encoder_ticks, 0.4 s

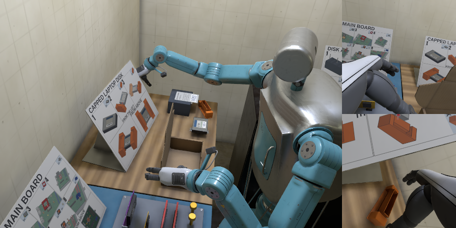R joints 63 43 -21 66 45 -70 -25, 667 -477 84, 8 -27 -96, 96 29 0, 96, tips 15 -24 116, 21 119 114, 4 121 114. L joints 36 31 1 122 59 -82 54, 532 192 192, 10 -77 -63, -99 -13 -1, 96, tips 15 12 123, 21 -106 124, 4 -106 125. Torso joints 225. Base. Camera 595 897 939, -7 -80 -59, -100 3 7
2764,2536,1804,2796,2562,1257,1768,96,15,-24,116,21,119,114,4,121,114,2457,2406,2063,3439,2724,1121,2668,96,15,12,123,21,-106,124,4,-106,125,225,0,0,2048

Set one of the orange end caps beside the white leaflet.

2802,2498,1778,2711,2546,1309,1696,96,15,-31,112,21,124,113,4,124,114,2457,2406,2063,3439,2725,1121,2667,96,15,12,123,21,-106,124,4,-106,125,225,0,0,2048
